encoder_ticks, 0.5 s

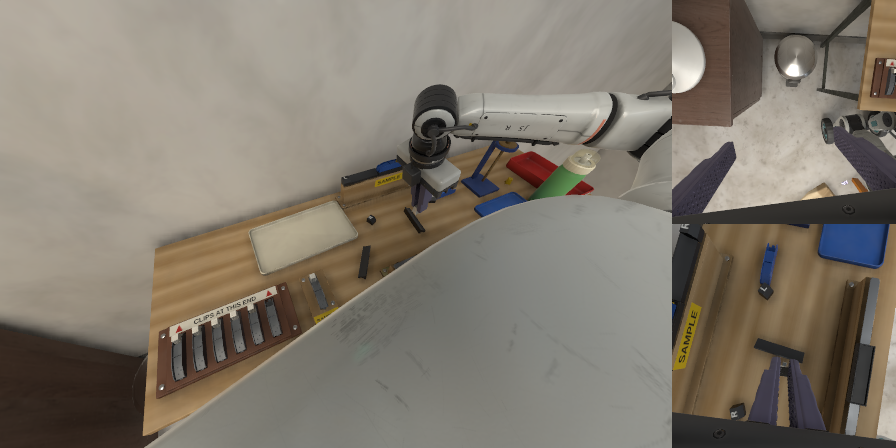R joints 77 86 -83 127 -106 96 138, 329 -439 894, -1 -28 -96, -99 13 -3, 11. L joints 15 121 -4 99 122 -97 6, 323 493 1125, 0 0 -100, 0 -100 0, 128. Torso joints 350. Base. Head -35 52. Camera 132 -43 1312, 50 -35 -79, -57 -82 0
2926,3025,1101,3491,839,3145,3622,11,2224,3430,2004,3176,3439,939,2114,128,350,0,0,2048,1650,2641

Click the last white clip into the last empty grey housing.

2969,2777,1054,3582,822,3182,3607,0,2225,3429,2004,3175,3439,939,2114,128,350,0,0,2048,1651,2641
